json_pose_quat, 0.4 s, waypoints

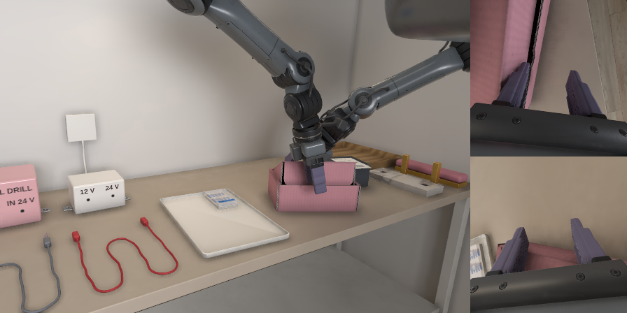R 595 -15 67, 57 31 -76, 7 -94 -33, 61. L 403 19 92, 4 -28 -96, -98 19 -10, 53. Base. Camera -339 464 380, 92 -29 -26, -29 -96 3
{"right": {"position": [0.595, -0.015, 0.067], "rotation": [0.171, -0.939, 0.019, -0.298], "gripper": 0.061}, "left": {"position": [0.403, 0.019, 0.092], "rotation": [0.074, 0.623, -0.769, 0.125], "gripper": 0.053}, "base": [0.000, 0.000, 0.000]}

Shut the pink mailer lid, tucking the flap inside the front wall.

{"right": {"position": [0.595, -0.016, 0.066], "rotation": [0.162, -0.917, 0.004, -0.364]}, "left": {"position": [0.397, 0.025, 0.091], "rotation": [0.044, 0.603, -0.779, 0.166], "gripper": 0.054}}
